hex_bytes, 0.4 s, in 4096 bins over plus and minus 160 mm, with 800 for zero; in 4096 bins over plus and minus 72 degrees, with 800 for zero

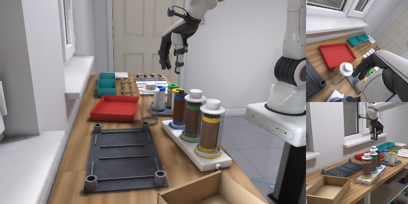R 80 199 986, -1 100 0, -46 0 89, 62, tips 22 24 176, 33 108 178, 9 108 178, -14 57 94, -30 55 84. Base. Camera 484, 1 33 94, 100 -3 0

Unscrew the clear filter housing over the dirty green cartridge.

73E5027F1801802B678A6800800800800800800800800800800800800800800800800800800
